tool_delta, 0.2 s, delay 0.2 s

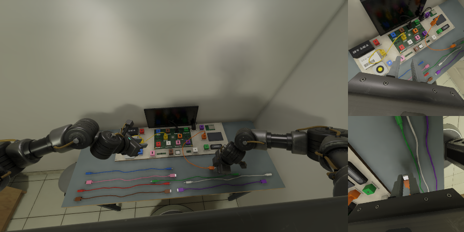R 224 777 253, -14 99 1, -7 0 -100, 16. L -150 604 312, 38 81 45, 76 0 -65, 29. Base. Head -5 52. Camera 826, 0 79 62, 100 0 0

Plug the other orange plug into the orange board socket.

R464492462507484509484 L500500500500500500504
